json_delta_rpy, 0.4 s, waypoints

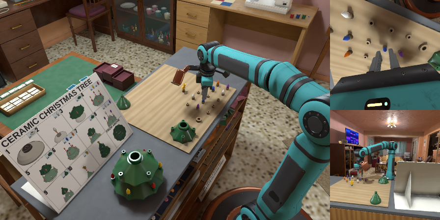R 443 -335 60, 0 0 -100, -38 93 0, 22. Camera 227 590 812, 31 -67 -67, -91 -41 -1

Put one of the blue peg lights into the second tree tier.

{"arm": {"position": {"x": 0.2, "y": 0.5, "z": -23.3}}}
